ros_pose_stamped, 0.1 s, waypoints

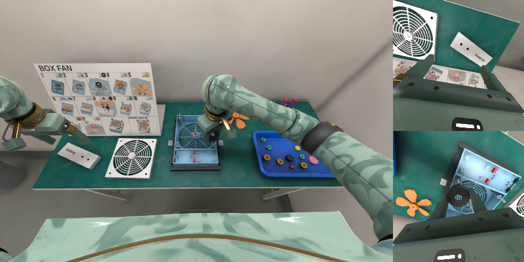R 417 -66 111, -1 0 -100, -56 83 0, 49. L 386 430 142, 0 0 -100, 2 100 0, 110. Base. Camera 153 -1 564, 53 -1 -85, -2 -100 0
right_pose: {position: {x: 0.4170, y: -0.0662, z: 0.1114}, orientation: {x: 0.294, y: -0.956, z: -0.001, w: 0.004}}
right_gripper: {position: 0.0490}
left_pose: {position: {x: 0.3863, y: 0.4302, z: 0.1419}, orientation: {x: -0.011, y: -1.000, z: 0.002, w: 0.002}}
left_gripper: {position: 0.1100}
base: {forward: 0.0000, left: 0.0000, turn_left: 0.000}

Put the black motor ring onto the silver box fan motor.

right_pose: {position: {x: 0.4624, y: -0.0138, z: 0.1023}, orientation: {x: 0.639, y: -0.769, z: 0.000, w: 0.001}}
right_gripper: {position: 0.0441}
left_pose: {position: {x: 0.3866, y: 0.4298, z: 0.1426}, orientation: {x: -0.011, y: -1.000, z: 0.002, w: 0.004}}
base: {forward: 0.0000, left: 0.0001, turn_left: 0.000}
